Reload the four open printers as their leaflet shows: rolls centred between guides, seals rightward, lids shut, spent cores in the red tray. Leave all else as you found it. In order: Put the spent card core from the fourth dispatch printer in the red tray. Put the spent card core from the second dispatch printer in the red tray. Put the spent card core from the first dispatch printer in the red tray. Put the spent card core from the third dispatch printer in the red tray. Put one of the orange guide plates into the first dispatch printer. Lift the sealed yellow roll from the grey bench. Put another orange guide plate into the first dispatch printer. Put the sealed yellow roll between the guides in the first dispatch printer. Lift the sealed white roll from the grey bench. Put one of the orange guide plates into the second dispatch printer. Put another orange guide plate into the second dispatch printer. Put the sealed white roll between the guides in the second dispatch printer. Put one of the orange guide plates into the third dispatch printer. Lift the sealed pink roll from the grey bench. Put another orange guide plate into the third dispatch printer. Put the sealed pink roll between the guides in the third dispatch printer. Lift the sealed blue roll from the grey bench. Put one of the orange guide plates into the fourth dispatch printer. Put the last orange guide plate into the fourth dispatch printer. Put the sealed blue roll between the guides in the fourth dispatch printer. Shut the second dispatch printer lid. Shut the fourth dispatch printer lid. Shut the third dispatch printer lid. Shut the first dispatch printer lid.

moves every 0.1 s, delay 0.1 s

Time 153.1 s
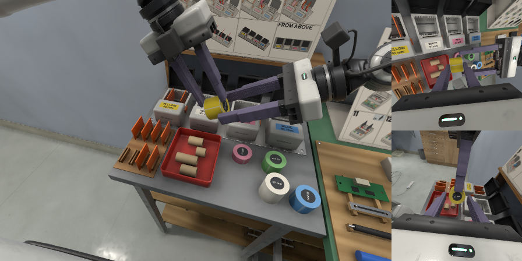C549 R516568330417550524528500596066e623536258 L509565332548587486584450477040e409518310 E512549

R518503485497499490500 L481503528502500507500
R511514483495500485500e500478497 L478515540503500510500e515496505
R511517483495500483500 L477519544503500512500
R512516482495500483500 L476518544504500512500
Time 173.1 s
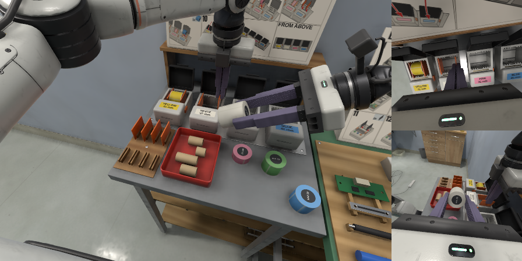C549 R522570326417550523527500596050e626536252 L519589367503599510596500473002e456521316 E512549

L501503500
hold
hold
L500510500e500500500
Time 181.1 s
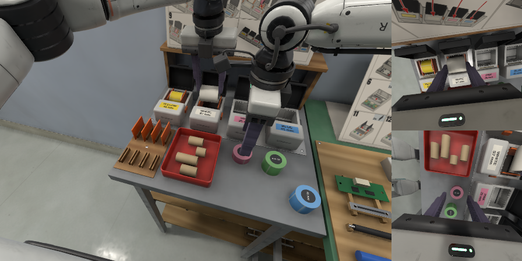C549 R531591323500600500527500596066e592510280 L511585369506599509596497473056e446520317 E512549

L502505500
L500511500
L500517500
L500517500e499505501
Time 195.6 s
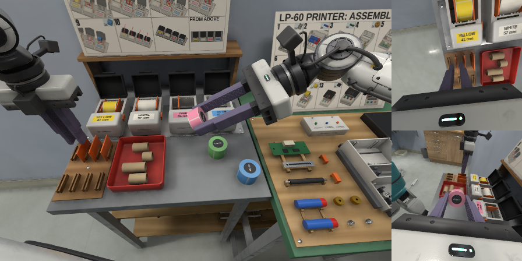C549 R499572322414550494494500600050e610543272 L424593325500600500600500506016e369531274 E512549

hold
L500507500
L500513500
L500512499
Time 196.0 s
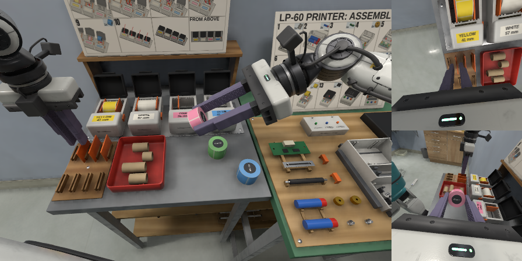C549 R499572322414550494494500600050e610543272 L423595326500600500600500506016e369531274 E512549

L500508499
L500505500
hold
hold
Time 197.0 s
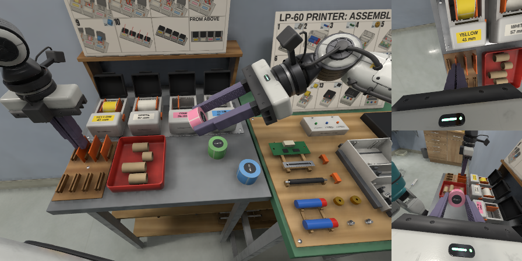C549 R499572322414550494494500600050e610543272 L423598325500600500600500507002e369532274 E512549

L500499500
L500494500
L500486500
L500474500e501491500
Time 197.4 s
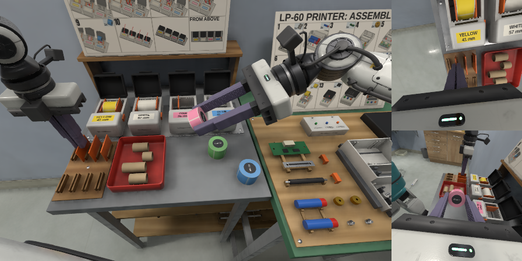C549 R499572322414550494494500600050e610543272 L423596325500600500600500506002e369532274 E512549

L503464501
L515464509
L528472517500500501500
L537484523501500501500
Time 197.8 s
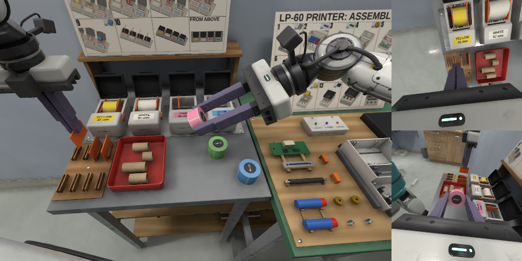C549 R499572322414550494494500600050e610543272 L428582328500600500600500507002e371527277 E512549

L541495525502500500500
L543500526502500499500
L543500527502500499500
L543500526502500499500
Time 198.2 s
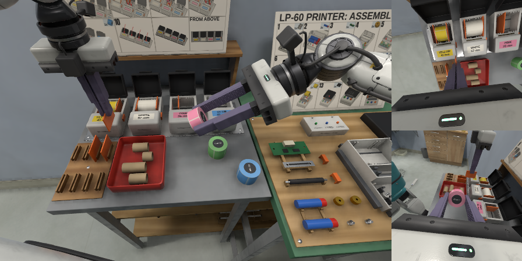C549 R499572322414550494494500600050e610543272 L446580339499600501600501507002e383519292 E512549

L543500526503500500500e536489526
L542501526503500500500e538490524
L542500527
L543500527502500499500
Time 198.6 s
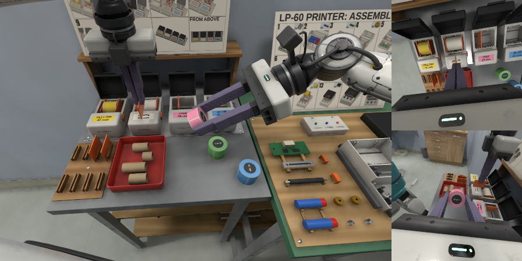C549 R499572322414550494494500600050e610543272 L464580350499600504600501507002e400514305 E512549

L543501526503501499500
L542502526
L541503526502500500500
L537507524502500500500
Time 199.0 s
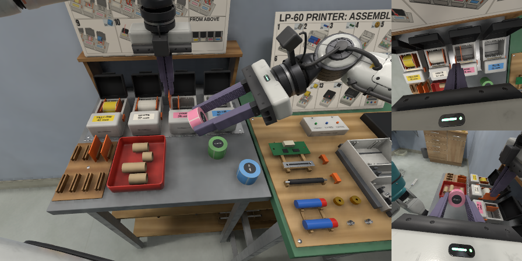C549 R499572322414550494494500600050e610543272 L483580361499600506600500506002e419514313 E512549

L530510520503500500500e535504506
L517509512
L505506505
L499504501
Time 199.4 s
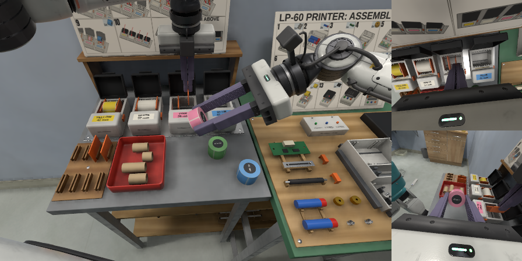C549 R499572322414550494494500600050e610543272 L494584368499600508600501506002e435516316 E512549

hold
hold
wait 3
L499500500
hold
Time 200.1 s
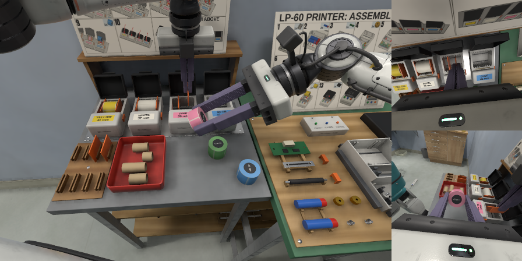C549 R499572322414550494494500600050e610543272 L494584368499600508600500506002e435517316 E512549

hold
hold
L500507500
L499512500
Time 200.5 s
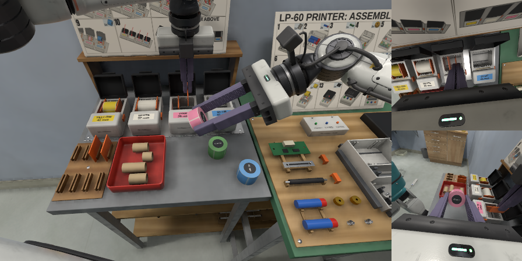C549 R499572322414550494494500600050e610543272 L493585368499600508600500506002e434517316 E512549

L499510499
L500504498499500499500
L501502499495500499500
L500502502492500499500
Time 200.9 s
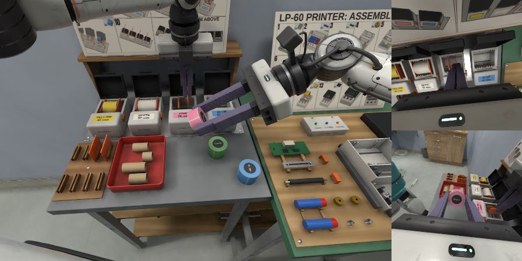C549 R499572322414550494494500600050e610543272 L493588367500600507600500506002e434518317 E512549

L500503502494500500500
L499502501
L498500500
L498501500
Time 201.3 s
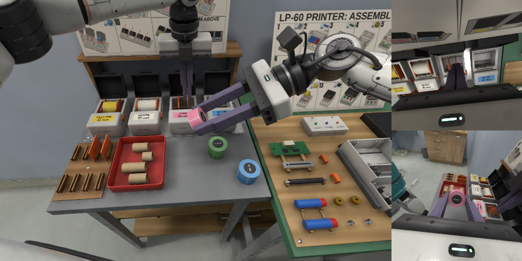C549 R499572322414550494494500600050e610543272 L493589368500600500600500506002e438521318 E512549

L499503501
L500504501
L500505500
hold
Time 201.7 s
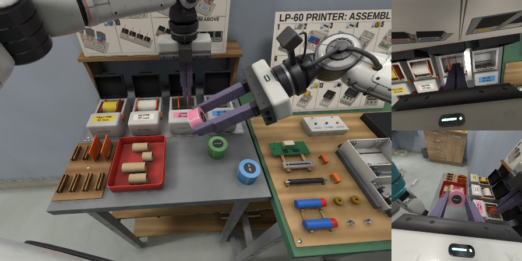C549 R499572322414550494494500600050e610543272 L493590368500600500600500506002e437521318 E512549

hold
hold
L500509500
L500517500
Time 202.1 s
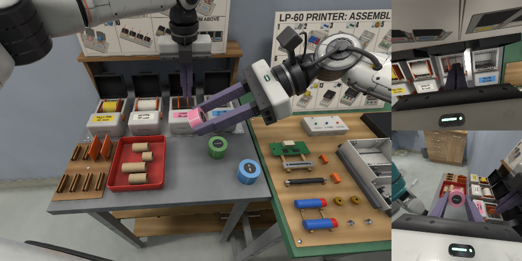C549 R499572322414550494494500600050e610543272 L493591368500600500600500506002e437521318 E512549

L500517500
L500510500500500500510
L500504500500500500507
hold
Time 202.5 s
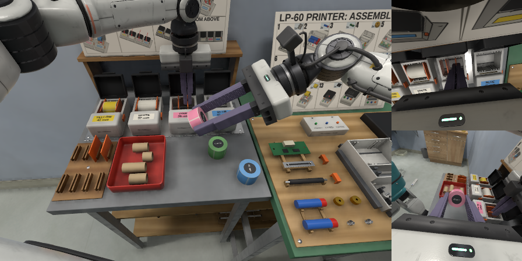C549 R499572322414550494494500600050e610543272 L493597368500600500600500506002e437525318 E512549

hold
hold
hold
L500499500
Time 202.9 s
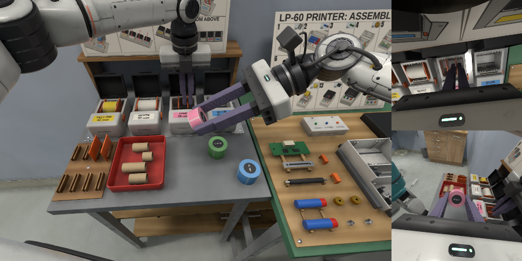C549 R499572322414550494494500600050e610543272 L493597368500600500600500506007e437525318 E512549

L500492500
L501483498500500499500e498489498
L502473484501500493500e474483495
L502466469501500486532e449484490
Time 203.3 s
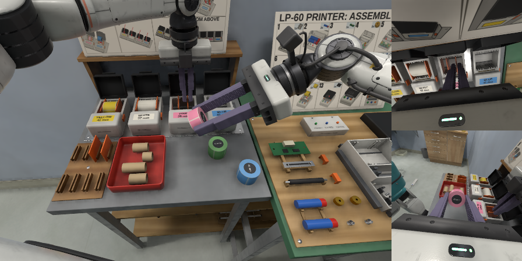C549 R499572322414550494494500600050e610543272 L493592367502600500600498506007e436523318 E512549

L501462461501500482500e441489486
L501462460500500481500e444493482
L502461460500500482500
L502462460500500482500
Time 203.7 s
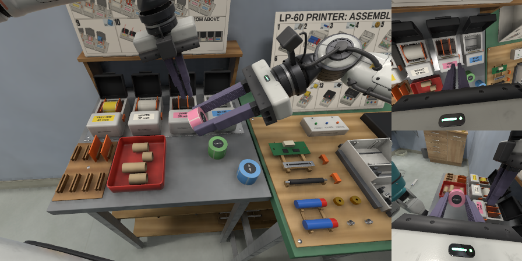C549 R499572322414550494494500600050e610543272 L494576351527596503596472506018e414517312 E512549

L502465458500501483500
L502471455500501486500
L504485453499500491500
L506499455499500496500e485498488
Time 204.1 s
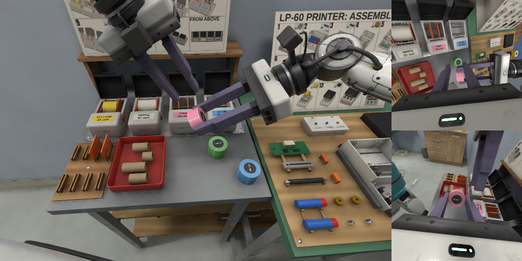C549 R499572322414550494494500600050e610543272 L495562332548588504587452505039e396518303 E512549

L509510471
L510516488
L507514498
L503506500
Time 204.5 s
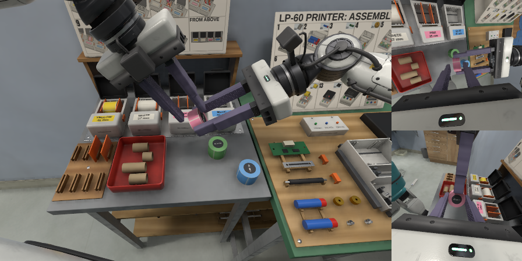C549 R499572322414550494494500600050e610543272 L498567322550587504587450506039e392518300 E512549

hold
hold
L500500500500500500474
hold
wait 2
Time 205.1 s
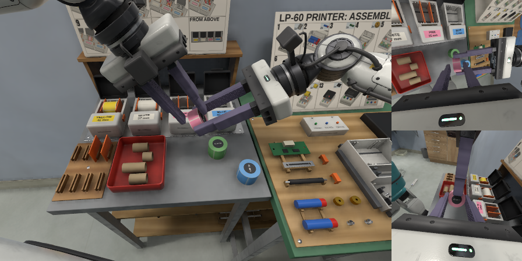C549 R499572322414550494494500600050e610543272 L499567322550587503587450506039e393518301 E512549

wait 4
R500500500500500500517
hold
hold
hold
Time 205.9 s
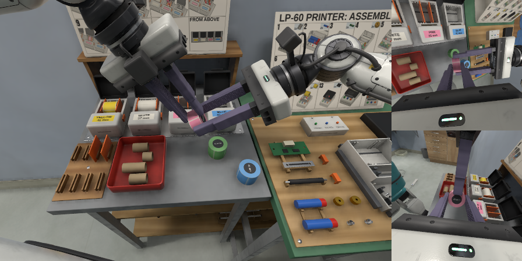C549 R499572322414550494494500600056e610544272 L499567322550587503586450506024e393518301 E512549

hold
hold
R505497500 L500498500
R513493501 L498496500
R522487502 L495491500
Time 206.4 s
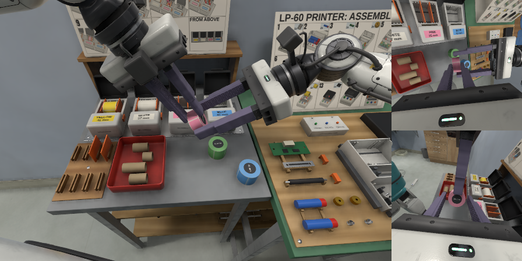C549 R500572322414550494494500600067e610543272 L499567322550587503587450506024e393518301 E512549

R529483502 L492485499
R528489499500500496500 L490490509500500502500
R519503495501500489500 L491504528499500507500
R512514493501499484500 L492516542499500510500
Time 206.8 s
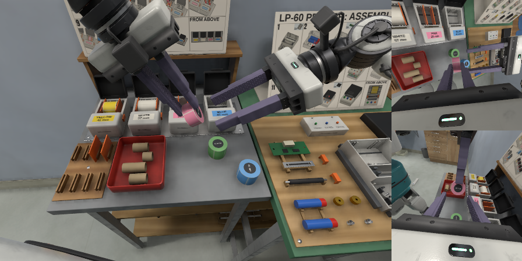C549 R511566323415552495494500600067e615541268 L495562324549587504587451506024e392517300 E512549

R511517493501499483500 L493519545499500511500e526497517
R512516491501500482500 L493518545500500511500e528496516
R512515491501500482500 L493518545501500511500e530498516
R512515492501500483500 L493519545501500511500e532501516
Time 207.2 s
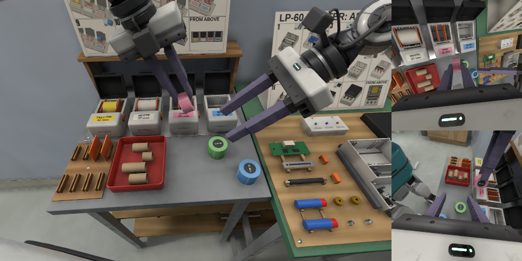C549 R516572319430571495494500600067e615533268 L492570342535594501594465506024e403517307 E512549

R512515493501500483500 L493519546500500511500e535502515
R513515492501500482500 L493519542500499510500e534504513
R512515491501500482500 L494519537501499509500e533504511
R512514492501500483500 L496515526501500506500
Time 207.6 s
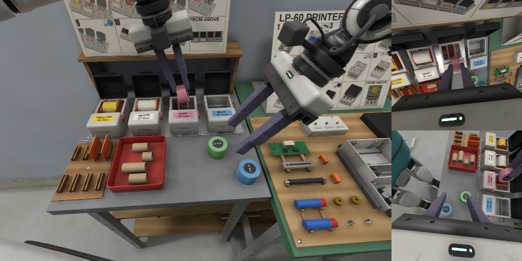C549 R522579316451587497494500600067e612525269 L489578361520598500598480506024e418518314 E512549

R513514492501500483500 L498509512
R513513492501500482500 L499505504
R512513491501499482500e484482508
R513513492501499483500
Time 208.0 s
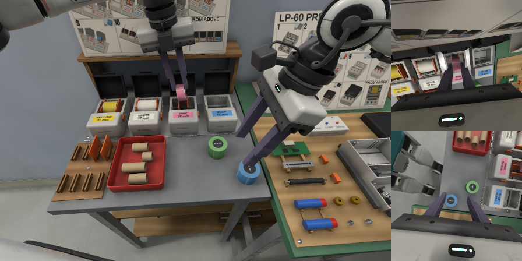C549 R527585312475597498494500600067e607519273 L488582368515599500599485506024e424519316 E512549

R514512492501500483500
R510510494501500487500
R504506497501500493500
R502503499
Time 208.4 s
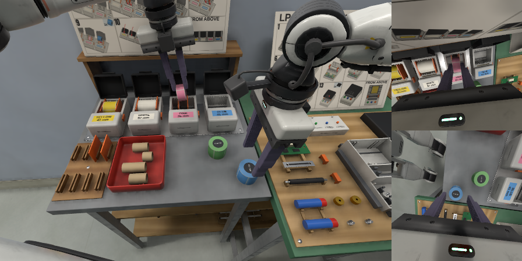C549 R532590309498600500494500600067e600513276 L488582368515599501599485506024e424519316 E512549

hold
hold
hold
R499500500 L500502500
L500504499
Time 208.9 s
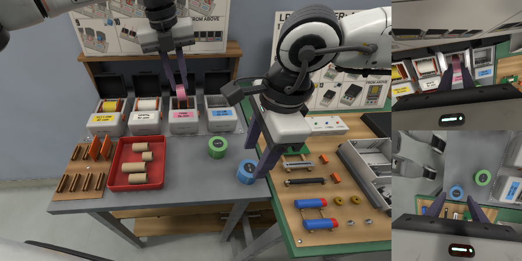C549 R533591309501600500494500600067e600513276 L488582368515599501599485506024e424519316 E512549

L500505499
L500504500
L499503500
L498501500500500502500
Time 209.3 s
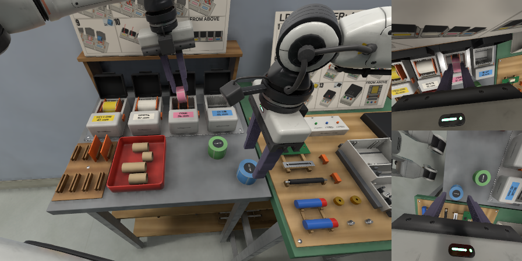C549 R533591309500600500494500600067e599513276 L488584368515599501599485506024e424520316 E512549

L501501500500500508500
L505502501500500514500
L505504501500500511500
L503505500500500504500
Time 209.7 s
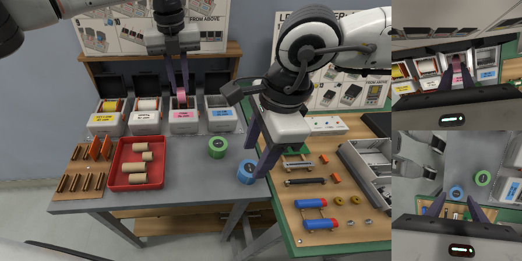C549 R533591309501600500494500600067e599513276 L489585368503600500600497506024e431519317 E512549

L499511500
L500517500
L501517500
L501515500e500504501
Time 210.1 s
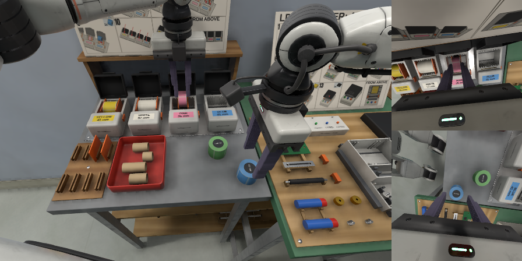C549 R533591309500600500494500600067e599513276 L489590368500600500600500506024e434521317 E512549

L500510500
L500506500
hold
hold
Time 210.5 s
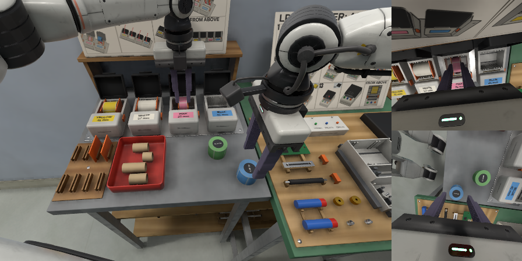C549 R533591309500600500494500600067e599513276 L489595368500600500600500506024e433523318 E512549

hold
L500500500500500500510
L500500500500500500507
hold
hold
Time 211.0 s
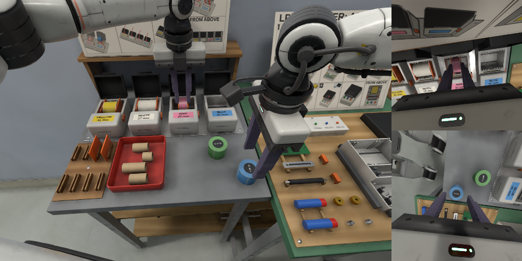C549 R533591309500600500494500600067e599513276 L489595368500600500600500506033e433523318 E512549

hold
hold
L500496500
L500489500
L491486493
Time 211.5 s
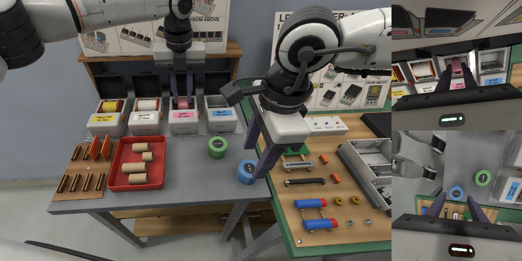C549 R533591309500600500494500600067e599513276 L489594368500600500600500506031e433523318 E512549

L476488482501500500500
L463492474502500500500
L460497471502500500500e449491484
L460500470501500500493
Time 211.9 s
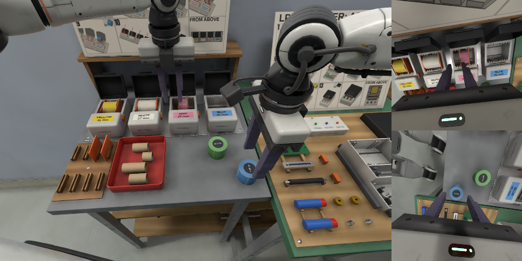C549 R533591309500600500494500600067e600513276 L480589361500600502600500506031e420519315 E512549

L460500470501500500500
R500500500 L459500471501500501485
L459500471501500501500
L459501470501500501500
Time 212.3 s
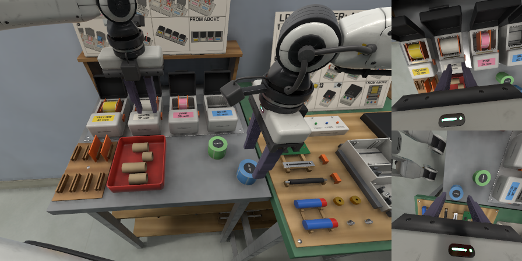C549 R533591309500600500494500600067e600513276 L463589348500600506600500506022e399518305 E512549

L459501470501500500500
L459501471501500500500
L460501471501500501500e466510462
L462504473501500501500
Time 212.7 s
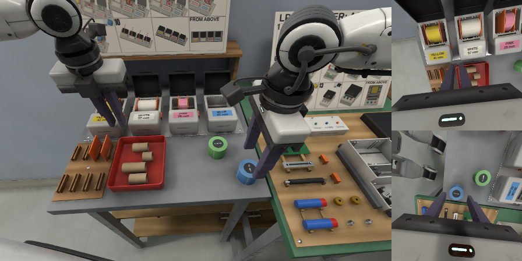C549 R533591309500600500494500600067e600513276 L445589336500600509600499506016e381523291 E512549

L467509476501500501500
L477510483
L489507492
L497504499
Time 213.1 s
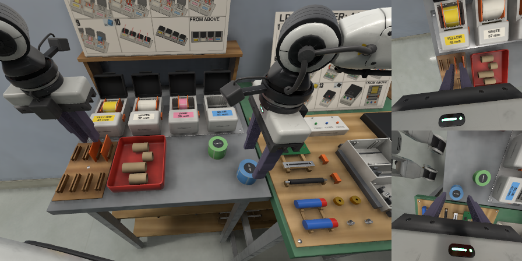C549 R533591309500600500494500600067e600513276 L432592326500599511600500506016e370529276 E512549

hold
hold
hold
R500514499 L500507500
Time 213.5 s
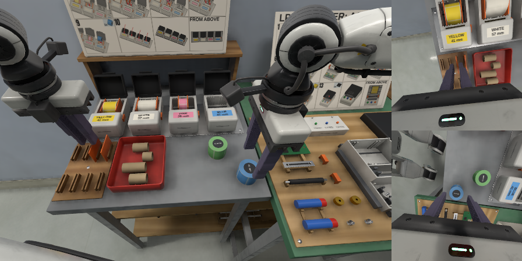C549 R533591309500600500494500600067e599513276 L431593325499599510600500506016e370529275 E512549

R500527499 L500513500
R500530499 L500512499
R499525500 L500508500
R500516500
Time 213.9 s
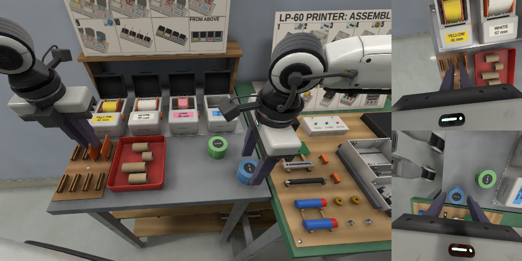C549 R533600308501600500494500600067e599517278 L431597325499599510600500506016e370530275 E512549

R500507500 L500502500
hold
R500500500
R500500500500500500474 L500500500501500500484
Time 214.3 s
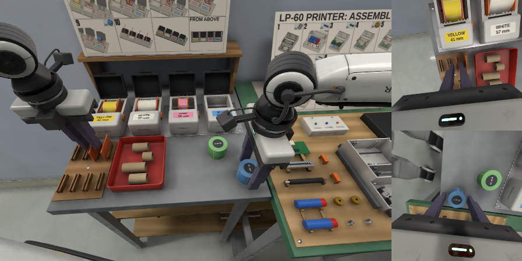C549 R533604308501600500494500600067e599519279 L431598325499599510600500506016e370531275 E512549

hold
hold
hold
hold
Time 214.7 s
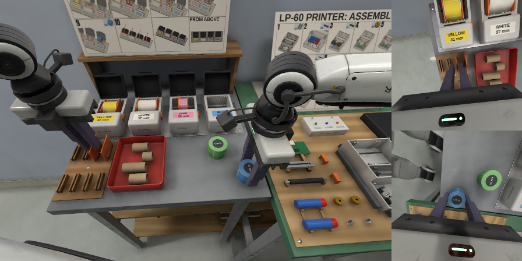C549 R533604308501600500494500600050e599519279 L431598325499599511600500506003e370531275 E512549

hold
R500498500 L500499500
R500490500 L500494500
R500479500 L500486500
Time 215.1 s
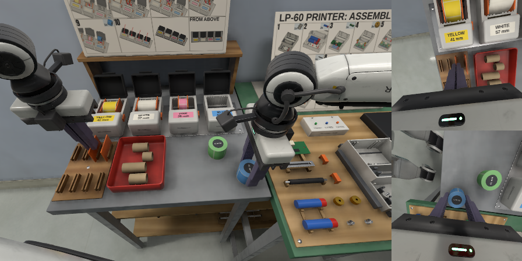C549 R533604308501600500494500600050e599519279 L431598325499599511600500506002e370531275 E512549

R500465500e501480493 L499473500
R499458501500500502500 L502464501
R496468503499500507500 L517465509
R492484504498500514500 L534472518500500500500e524474534
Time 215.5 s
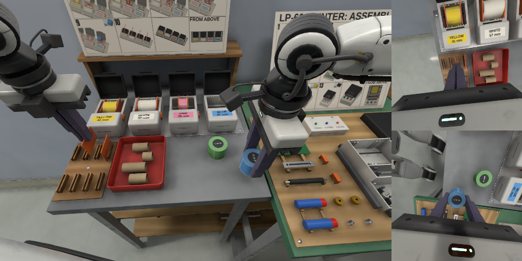C549 R532590308499600500494499600050e600513276 L431588325499599511600500506002e370528276 E512549

R490493506498500517500 L545484524501500500500e533472540
R489493506499500518500 L549494526e536477539
R488491505499500518500 L549500526502500500500
R489491506499500517500 L550501527
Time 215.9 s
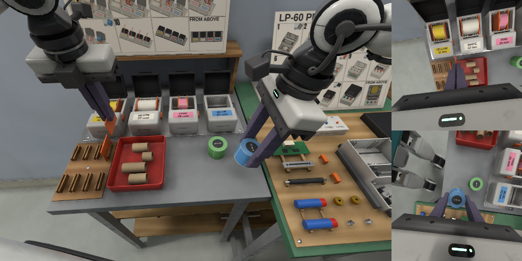C549 R528585310477597498493500600050e607517272 L449579335499599511600501506002e383518292 E512549

R490491506499500517500 L550501527503500499500
R490491506499500517500 L550501527
R490490505499500518500 L550500527502500499500e548493524
R490490505499500518500 L550500527502500499500e549494520
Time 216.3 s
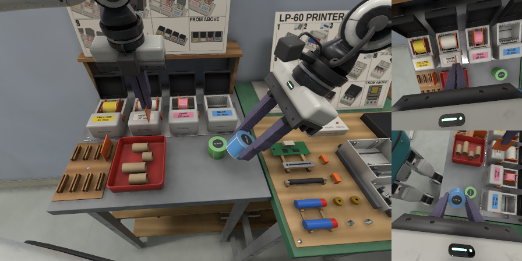C549 R524581313453588497493500600050e614525268 L470580346498599514600501507002e403513306 E512549

R490490506499500517500 L549501527503500499500e549498517
R490490506499500517500 L549501527e551501514
R490489505499500518500 L549501527503500500500
R491489505499501518500 L549502527
